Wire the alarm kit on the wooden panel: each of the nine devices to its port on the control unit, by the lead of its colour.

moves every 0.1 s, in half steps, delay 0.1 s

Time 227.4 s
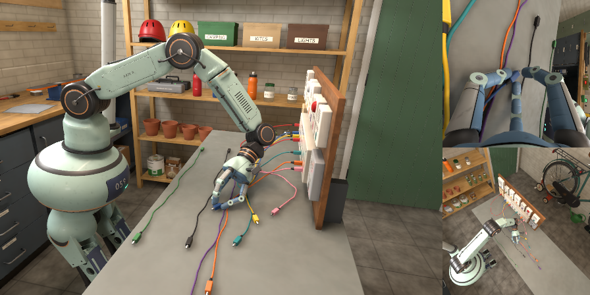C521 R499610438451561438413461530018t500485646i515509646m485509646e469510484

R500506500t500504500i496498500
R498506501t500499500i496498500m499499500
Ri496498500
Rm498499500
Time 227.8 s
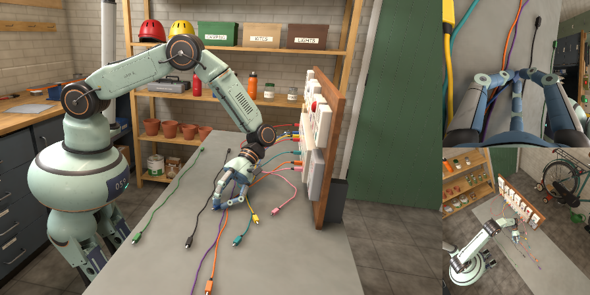C521 R499610438451561438413461530012t500487646i511507646m487509647e469511484

Rt500498501i496498500
Rt500498501i496498500
Ri496498500
Ri496497500
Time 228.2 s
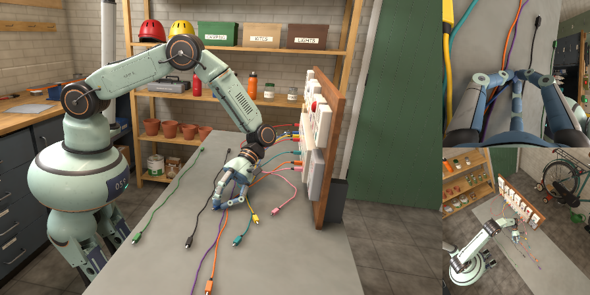C521 R499610438451561438413461530009t500487645i507505647m487509646e469511484

Ri496497500
Rt500501500i497498498m502497499
Rt500504499i493496495m507494497
Rt500508497i489494492m511492494
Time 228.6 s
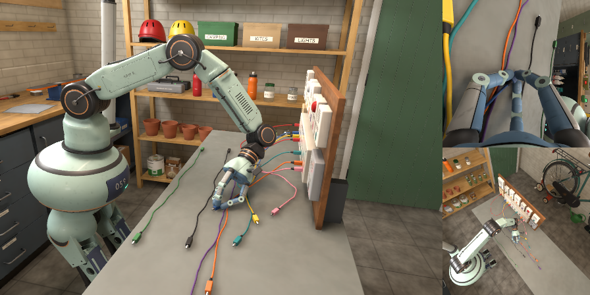C521 R499610438451561438413461530007t500487646i506503647m487509646e469511484

Rt500507497
hold
Rt500507497
hold
